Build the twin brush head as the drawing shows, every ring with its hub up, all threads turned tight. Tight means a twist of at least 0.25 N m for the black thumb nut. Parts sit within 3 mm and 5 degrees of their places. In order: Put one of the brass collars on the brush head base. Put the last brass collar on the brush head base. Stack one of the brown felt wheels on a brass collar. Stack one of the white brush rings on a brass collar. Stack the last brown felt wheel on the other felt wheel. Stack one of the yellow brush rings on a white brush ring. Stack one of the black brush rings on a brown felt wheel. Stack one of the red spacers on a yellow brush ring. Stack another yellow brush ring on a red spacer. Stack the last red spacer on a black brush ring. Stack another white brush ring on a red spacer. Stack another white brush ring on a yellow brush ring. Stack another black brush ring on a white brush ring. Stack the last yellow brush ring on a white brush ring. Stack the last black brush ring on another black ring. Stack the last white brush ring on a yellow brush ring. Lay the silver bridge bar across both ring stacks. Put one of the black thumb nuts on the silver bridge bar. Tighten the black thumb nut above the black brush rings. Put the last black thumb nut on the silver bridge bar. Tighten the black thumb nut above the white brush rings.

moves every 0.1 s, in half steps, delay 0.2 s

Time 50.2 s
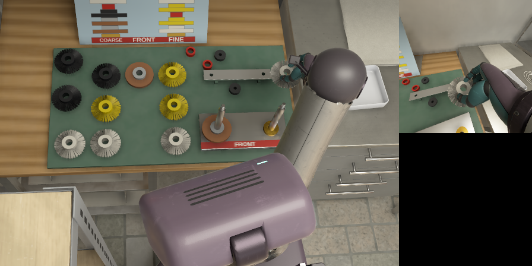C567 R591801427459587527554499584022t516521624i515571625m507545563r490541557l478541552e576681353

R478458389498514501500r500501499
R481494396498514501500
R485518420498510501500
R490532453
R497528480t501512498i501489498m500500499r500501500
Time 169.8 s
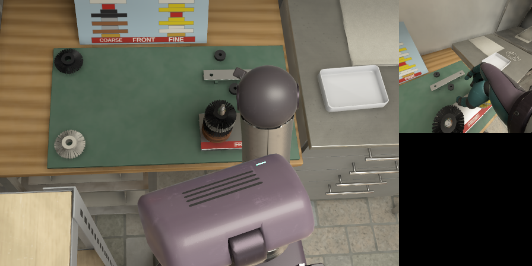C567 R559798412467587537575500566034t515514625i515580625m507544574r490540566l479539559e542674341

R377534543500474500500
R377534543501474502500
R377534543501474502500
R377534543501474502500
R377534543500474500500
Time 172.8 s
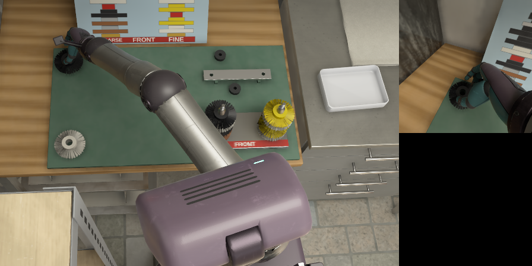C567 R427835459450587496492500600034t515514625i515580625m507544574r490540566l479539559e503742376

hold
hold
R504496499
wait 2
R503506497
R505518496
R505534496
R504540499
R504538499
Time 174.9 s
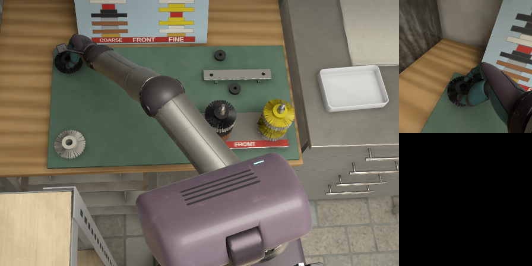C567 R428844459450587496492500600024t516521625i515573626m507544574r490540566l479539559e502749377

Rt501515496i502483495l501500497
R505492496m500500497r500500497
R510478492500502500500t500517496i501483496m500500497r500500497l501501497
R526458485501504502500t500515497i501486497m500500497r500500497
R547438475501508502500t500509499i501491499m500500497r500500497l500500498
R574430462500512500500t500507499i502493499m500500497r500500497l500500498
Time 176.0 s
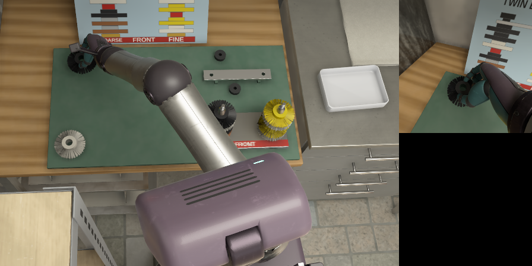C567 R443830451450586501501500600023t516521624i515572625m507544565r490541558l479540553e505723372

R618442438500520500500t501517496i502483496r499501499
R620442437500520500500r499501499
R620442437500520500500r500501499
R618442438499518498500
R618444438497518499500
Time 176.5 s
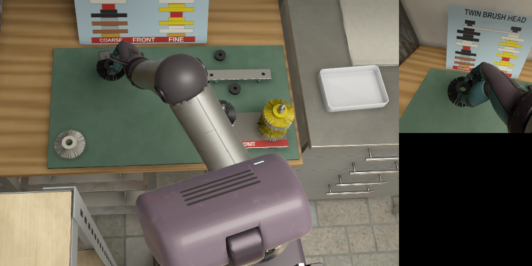C567 R467818439450586508515500599022t515521624i515572625m507545563r490542556l478541551e511702362

R618444438498518501500
R618444438500520500500
R621442439500520500500
R618444438500520500500
R618444438500520500500
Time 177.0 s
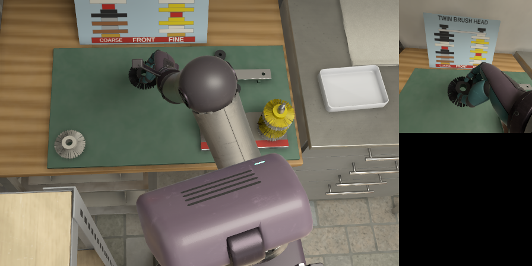C567 R492806426452586515529500596022t515521624i514572625m507545563r490543556l478542551e522686351

R618446438500518500500
R620448437500518500500
R622452437498520501500
R622456437497520499500
R616466439499520498500
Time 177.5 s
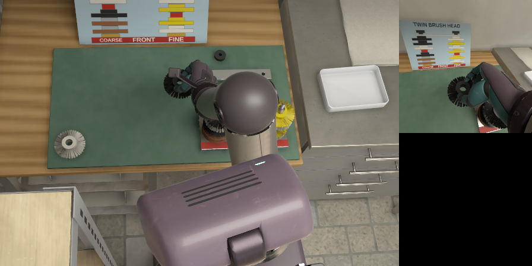C567 R519793412455586522544500590022t515521624i514572625m507545563r490543556l478542551e540672332

R607480444500518500500
R584500456500514500500
R556514472t500514497i502486497
R529520486500504500500t500509498i502491498m500500499
R512516492t500507499i502493499
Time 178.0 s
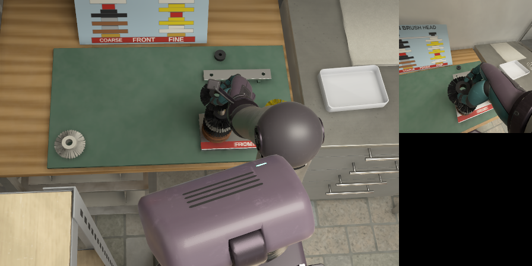C567 R542789400458586528555500584022t515521624i514572625m507545563r490543556l478542551e550668321

R505508496500502500500m500500501
Rm500500501
hold
hold
hold
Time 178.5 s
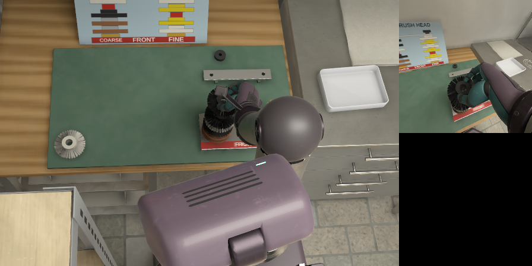C567 R544791399458586528556500583023t515520624i516572626m507545563r490543556l478542551e549668324

hold
hold
R502500499
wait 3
R502512499
R504524499e478512539
R504540499e470518561
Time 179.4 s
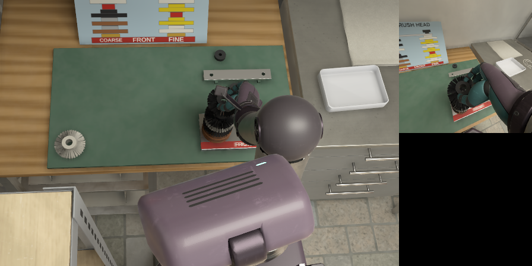C567 R544792399459586528556500583023t515521624i516572626m507545563r490543556l478542551e549668324

R502548499e469526574
R501552497e469532583
R501552497
R501544497
R501534497t502508499i500492499r500500501
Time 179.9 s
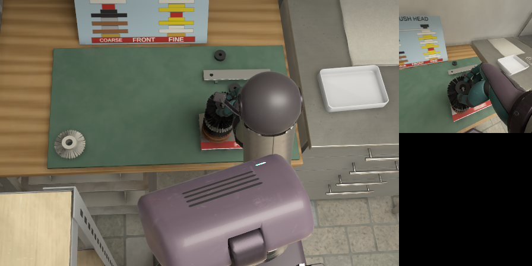C567 R544801399459587528556500583023t515521624i516572626m507545563r490543556l478541551e544672337

R504520499
R504510499t501506499i500494499
Rt500502500i501498500r500500499
R501498497t499499500i501501500
Rt499497500i501503500
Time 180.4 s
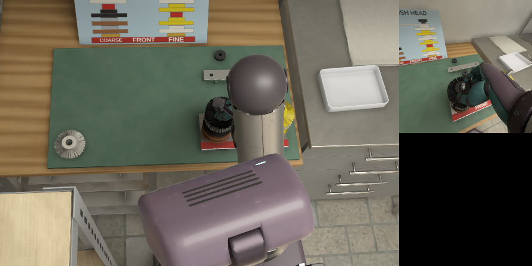C567 R544807399459587528556500583023t516520625i515572626m507545563r490542557l478542551e540678347

Rt499495500i500505500
Rt500494500i500507500m500499505r500499504l500500503
Rt500496500i500505500m500498507l500499503
Rm500499507r500499507l501498506
Rm500500505r500499505
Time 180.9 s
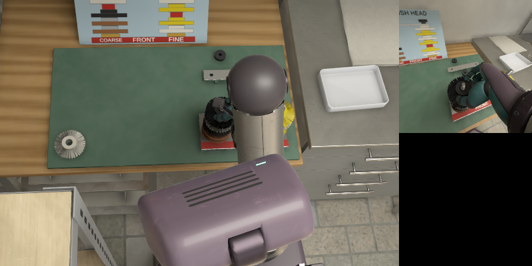C567 R544806399459587528556500583032t515514625i516579626m507544566r490542558l478541553e540678347

R502492499m500500504r500499505l500500503
R501476497i499500500r500500502l500500502
R497456497500498500500r500500502
R488434496500496500500
R462440494500490500500l500500501
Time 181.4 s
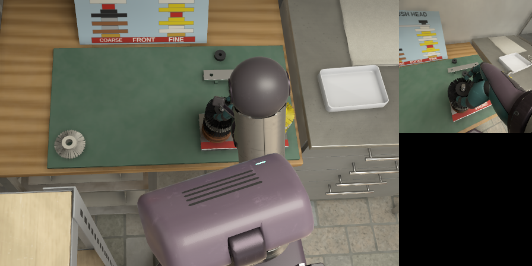C567 R544804399459587528556500583034t515513625i515580626m507543574r490540565l479540558e541677346

R425466490500480500500
R394500488500472500500
R378524489500468500500
R373538489500468500500
R375546488500468500500
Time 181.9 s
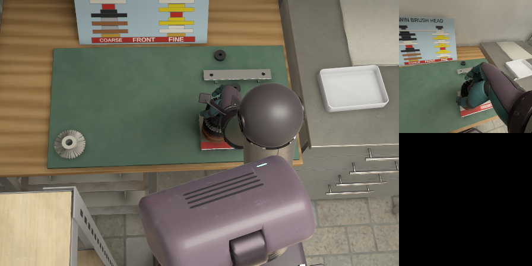C567 R531797398456587523546500589034t515513625i515580626m507543574r490540566l478539560e543671331

R376550486500468500500e423540548
R376550486501468502500e422544544
R376550486501468502500e425546539
R376550486501468502500e430548535
R379550487500468500500e432548530
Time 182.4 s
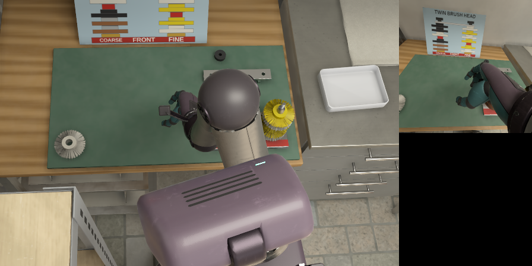C567 R503807395452587512524500597034t515513625i515580626m507543574r490540566l478539560e528678340

R379550487500468500500e435550527
R379550487500468500500e438552524
R379550487501470502500e440554523
R376550486501470502500e441556520
R377548488501470502500e445556519
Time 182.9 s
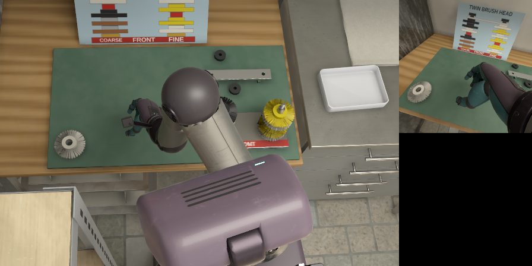C567 R477818393451587500500500600034t515513625i515580626m507543574r490540566l478539560e514688347

R376548486500468500500e450558520
R379548487500468500500e452560519
R385546487500470500500e458560519
R397542489500474500500e464556517
R418532490501478502500e471548514
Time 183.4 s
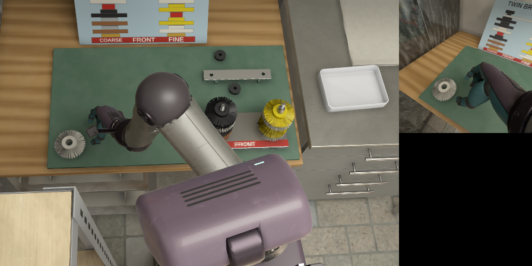C567 R450829390452587489478500597034t515513625i515580626m507543574r490540566l478539560e502700351

R442522492501484502500
R465512495
R482506498500496500500
R493502498
R499500498
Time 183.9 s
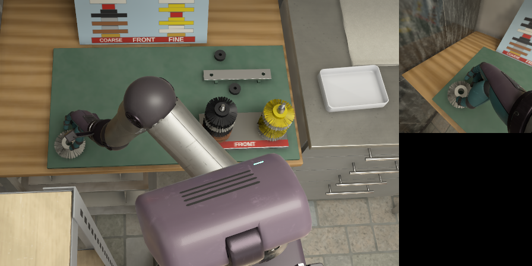C567 R435835388453587483465500594034t515513625i515580626m507543574r490540566l478539560e496709354

hold
hold
R501508497
R501520497
R501534497
R501540497
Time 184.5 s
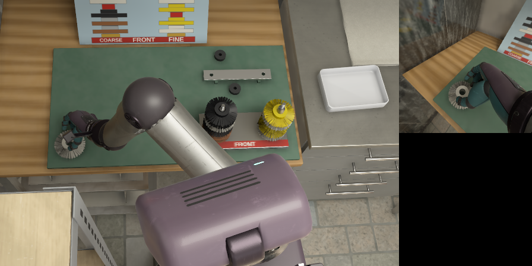C567 R434836388453587483465500594034t515513625i515580626m507543574r490540566l478539560e496710354

R502538495
R502530495
hold
R501506497
hold
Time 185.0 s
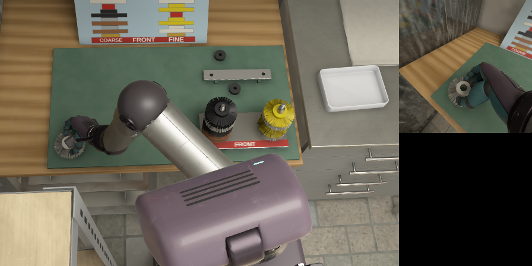C567 R434844388453587483465500594034t515513625i515580626m507543574r490540566l478539560e493717356

hold
Rt499512500i500488500
hold
R504502499498498501500t499512499i500491499
R504502499t499500499
Rt500506498i501490498m500500499r500500499l501500499
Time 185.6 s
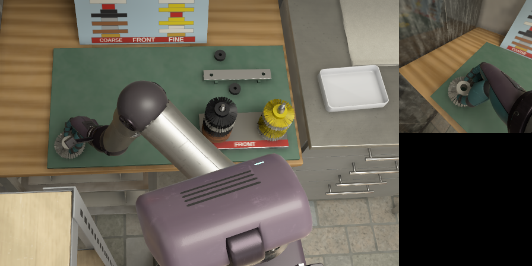C567 R434844388453587483465500594022t516521625i515573626m507543574r490540566l478539560e493717356

R504502499500500500500t500512497i502483496m500500497r500500497l500500497
Rt501518496i503480495l501500497
R503500497m500500497r500500497
R503492497m500500497r500500497l501501498
R503476497m500500497r500500497l500500498
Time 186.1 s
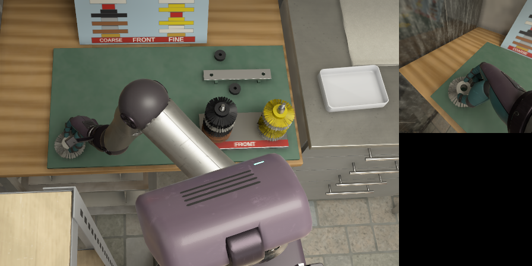C567 R434844388453586482464500593020t516522624i515570625m507543571r490540563l479540557e493718357

R506448498t501515497i501485496m500500497r500500497l500500498
R508418499500502500500t501510498i501490498m500500497r500500497l500500498
R517394500500504500500t501508499i501492499m500500497l500501498
R530376500500508500500m500500497r500501498l500501498
R547372503500512500500m500501498
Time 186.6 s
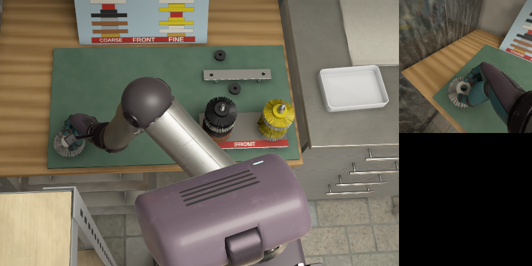C567 R434838388453586482464500593021t515521624i515570625m507543567r490540560l479540554e496712355

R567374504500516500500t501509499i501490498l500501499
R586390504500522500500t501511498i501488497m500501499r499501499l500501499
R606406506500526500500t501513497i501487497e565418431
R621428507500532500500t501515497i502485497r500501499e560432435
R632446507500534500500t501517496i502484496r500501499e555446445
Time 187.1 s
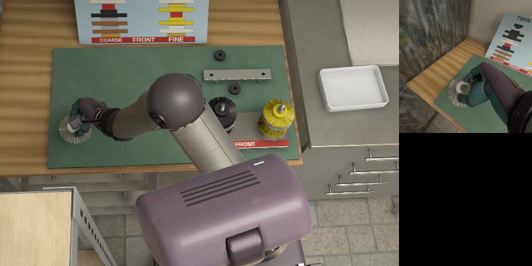C567 R445812389452586487474500596022t516521625i515570626m507544564r490541557l478542552e509690345

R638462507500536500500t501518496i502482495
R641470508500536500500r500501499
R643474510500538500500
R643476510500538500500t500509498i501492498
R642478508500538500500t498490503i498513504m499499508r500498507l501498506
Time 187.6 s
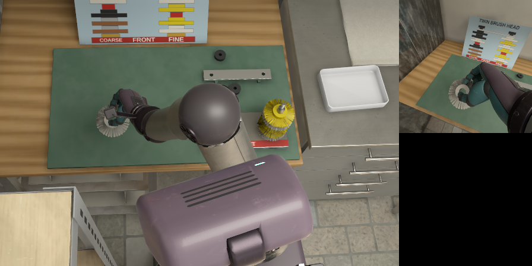C567 R472800391450586499498500600004t516532622i516558623m507545563r490543556l478542551e522678334

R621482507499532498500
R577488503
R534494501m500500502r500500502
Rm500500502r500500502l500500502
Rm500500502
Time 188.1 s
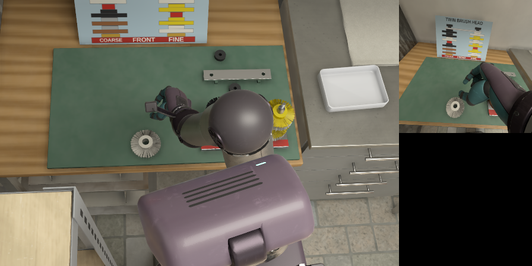C567 R498796393451586511522500598011t515529624i515565625m506543571r490541563l479540557e532672328

Rt500497500i500503500m500500502r500500502
R501508497t500486500i500513500m500500502l500499501
R499520496r500499501
R494540494500498500500t500491500
R489560493501496502500
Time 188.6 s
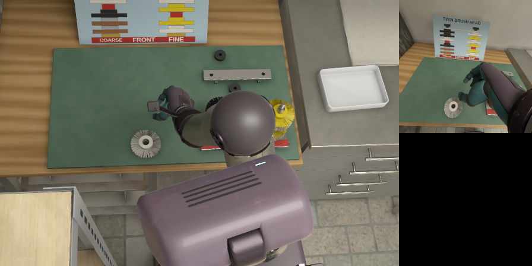C567 R499796393451587511523500597020t515523624i515571625m506543573r490541565l479539559e532672328

R486584490500494500500i500501500
R483600489500494500500
R481610488500494500500
R480614486501494502500
R483606487e419606571
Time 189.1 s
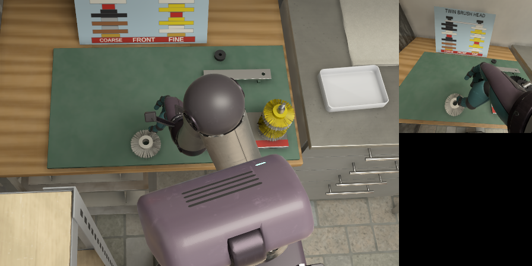C567 R496812392451587510520500598033t515514624i515580625m506543574r490540566l479539559e517685345

R487592488501496502500e432596553
R490568489
R493548492
R496528495500498500500
R499514498
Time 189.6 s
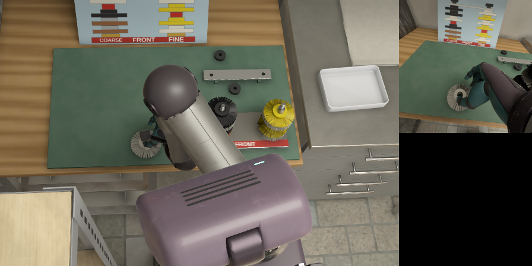C567 R492831390450586508517500599033t515514624i515580625m506543574r490540566l479539559e505702356

hold
hold
hold
R501510497
R501524496
R499538496
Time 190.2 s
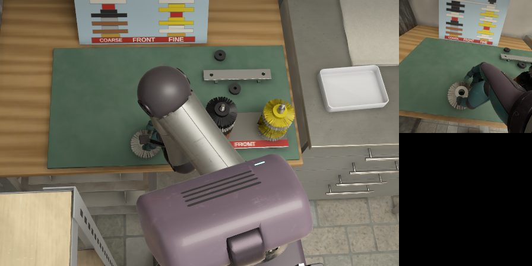C567 R491835389450586508516500599033t515514624i515580625m506543574r490540566l479539559e503706358

R499546496502500499500
R499542498
R499534496
R501520497
hold
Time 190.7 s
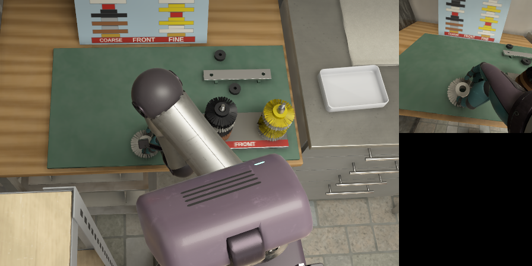C567 R491843389451587508516500599033t515514624i515580625m506543574r490540566l479539559e499714361

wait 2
R501502497
R501500497t498506500i499495500
Rt498512500i499488500
Rt499512500
Rt499502500i500498500
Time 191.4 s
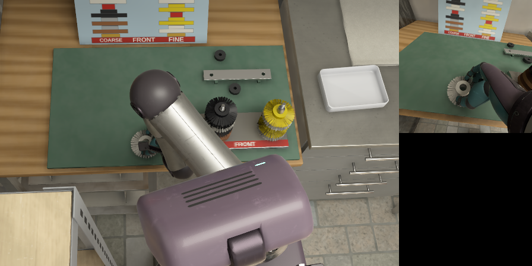C567 R491845389451587508516500599032t516514624i515579625m506543574r490540566l479539559e498716362

Rt500507498i501493498m500500498r500501499l500501499
Rt500513497i502486497m500500497r500500497l501500497
R502498499t500516496i502484496m500500497l501500497
R502484499t500516496i502484496m500500497r500500497l501501497
R504464499i502484496m500500497r500500497l501500498
R506432498t500511498i501489498m500500497r500500497l500500498
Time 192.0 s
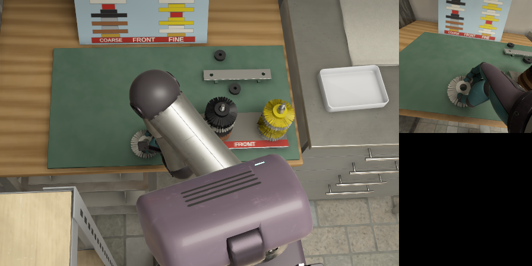C567 R491844389451587508516500599020t516523624i515571625m506543571r490540563l479539557e498716361

R508406499500502500500t500506499i500493499m500500497r500500497l500500498e541400452
R513382500500504500500m500500497r500500497l500500498e557378434
R519370500500506500500m500500497r500501498l500501498e575368417
R530364500500508500500e594368404
R543364502500512500500t501508499i501492499m500501498r499501499e607376393
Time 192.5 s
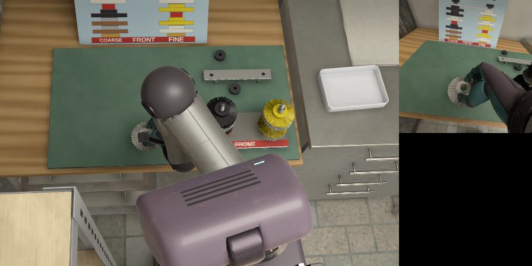C567 R492828389451587509517500598021t515522624i515572625m506543566r491540558l479540553e505701354

R558370503500518500500r499501499l500501499
R576382505500524500500m500501499
R596402507500530500500t501509498i502490498r500501499l500501499
R613426509498536501500t501511498i502488498r500501499
R627452511500540500500t501513497i502487497m500500499
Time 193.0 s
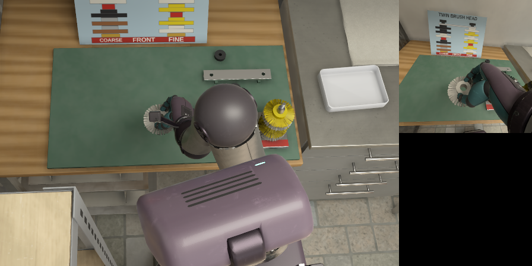C567 R503800391453587515529499596021t516522624i515572625m506545564r490541557l478541552e526675332

R634470513500542500500t501515497i502485496r500501499
R639484515500544500500t501517497i502484496
R641488515500546500500t501517496
R641490515500546500500
R641488515502546499500
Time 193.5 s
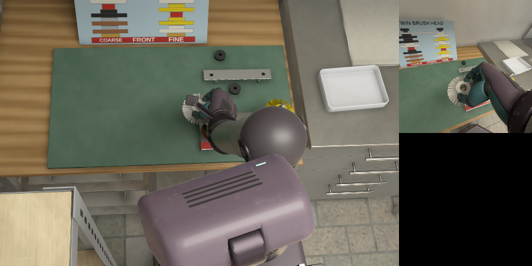C567 R530791394458587528556500583021t516522624i516571625m506545563r490543556l478542551e543668320

R641490517502546499500
R641492517499546498500
R641494517499546498500
R639498515499544498500
R628502515500542500500
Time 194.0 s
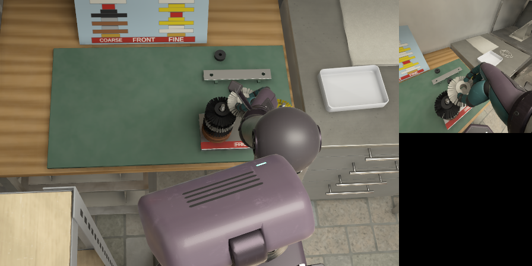C567 R560789397470587540580500560021t516523624i516571625m506545563r490543556l478542551e547667319

R612508512500536500500e484514558
R582514510501526497500e486516558
R553518505501518497500e491514552
R528514503e495510535
R515508499t502511498i501489498
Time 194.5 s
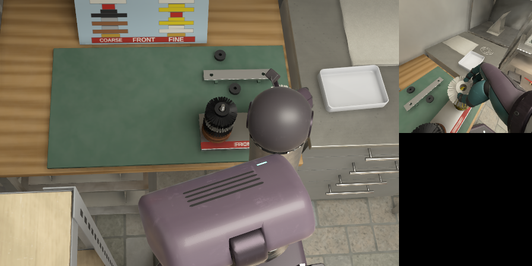C567 R583790400481587546593500538021t516523624i516571625m506545563r490543556l478542551e546669328

Rt502507499i500494499
hold
Rt500507499m500500501
hold
hold
